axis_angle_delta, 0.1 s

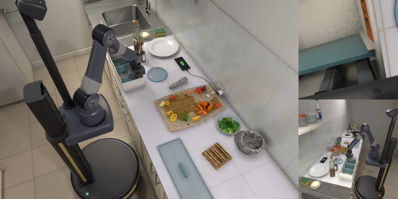R 423 195 36, 1 0 -100, 100 2 1, 25. Base. Camera 118 -925 1226, 21 60 -77, 93 -37 -4

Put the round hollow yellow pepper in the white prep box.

position: 0.0 -0.1 3.8; rotation: 0.88 0.48 0.06 0.1
base: 0.0 0.0 0.0
